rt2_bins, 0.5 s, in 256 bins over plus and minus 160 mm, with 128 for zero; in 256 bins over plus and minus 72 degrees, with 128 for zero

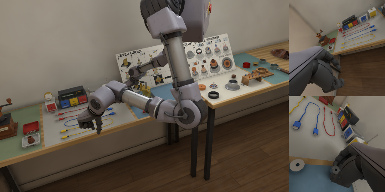R 462 -333 796, 0 0 -100, 98 18 0, 19, tips 15 30 124, 22 65 125, 5 63 125, -11 40 65, -27 38 59. L 330 300 1030, 0 0 -100, -94 34 0, 14, tips 15 -26 124, 22 -66 126, 5 -44 74, -11 -40 66, -27 -38 59. Base. Camera -176 995 1669, 31 -80 -51, -95 -31 -8

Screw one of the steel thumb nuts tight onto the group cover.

0 127 127 135 128 128 130 248 128 131 127 127 125 128 128 126 127 128 128 125 128 128 125 128 128 128 128 128 128 218 128 128 128 128 128 128 128 128 128 128 128 128 128 128 128 128 128 128
